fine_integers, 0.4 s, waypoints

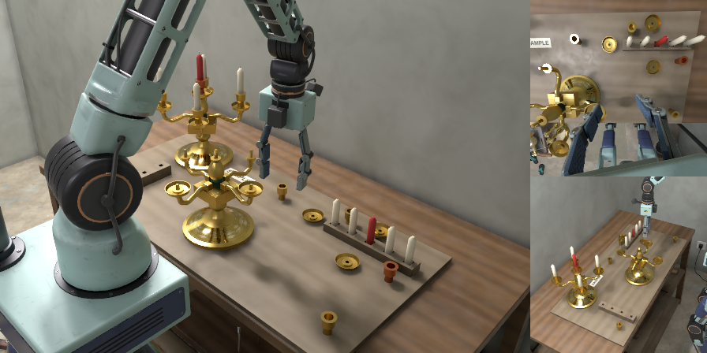R 469 52 1022, -1 2 -100, 26 -96 -2, 74. Base. Camera -275 -616 1613, 62 60 -51, 70 -71 1
46939,5165,102168,-30918,-4172,74,7390,0,0,0

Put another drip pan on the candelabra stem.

52818,-4297,97385,-30994,-4191,8,7391,-26,9,1
